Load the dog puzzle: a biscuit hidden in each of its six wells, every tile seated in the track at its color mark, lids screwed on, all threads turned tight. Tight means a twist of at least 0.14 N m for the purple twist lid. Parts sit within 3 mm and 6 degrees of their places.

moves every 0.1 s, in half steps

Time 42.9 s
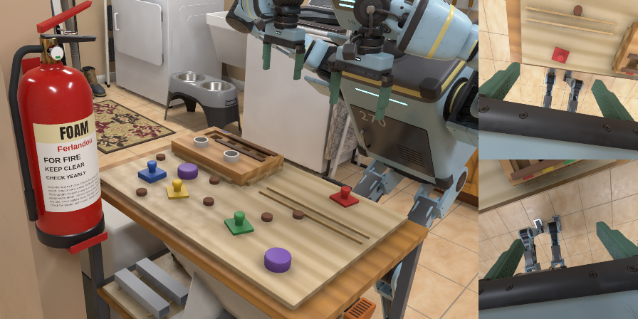C526 R535595587500600500434500575110e508565654 L568589499500600500434500575110e640557482

hold
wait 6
B501498500
B503495499
B505491498
B507486497
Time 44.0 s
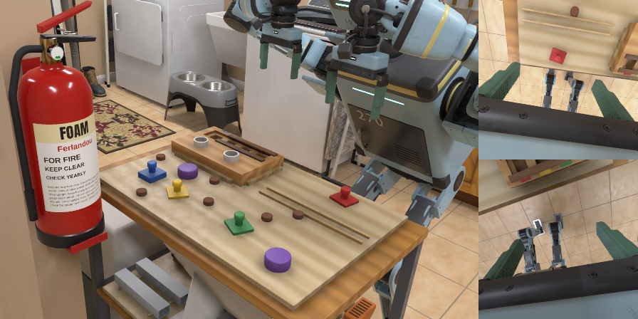C526 R532595589500600500434500575110e506565655 L565589500500600500434500575110e637557483

B510482496
B512478495
B514475494
B516472494
B517469493
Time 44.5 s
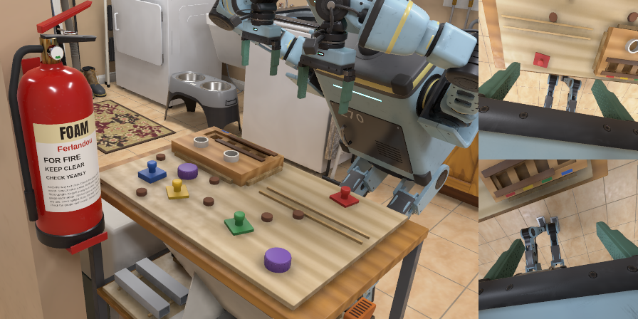C526 R518595596500600500436500577110e493565662 L548589507500600500436500577110e622557488

B518466493
B519464492
B520463492
B520463492
B521462492
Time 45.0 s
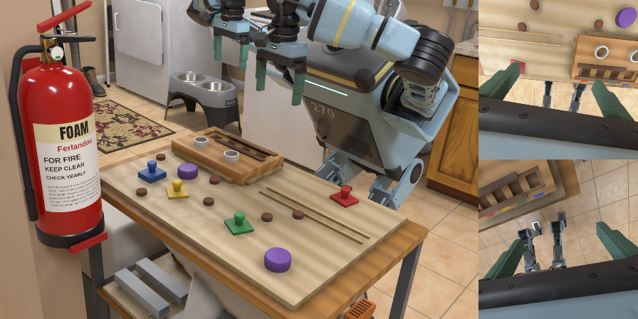C526 R496595607500600500438500578110e475565674 L524589518500600500438500578110e598557496

B521462492
B521462492
B520463492
B518465492
B517467493
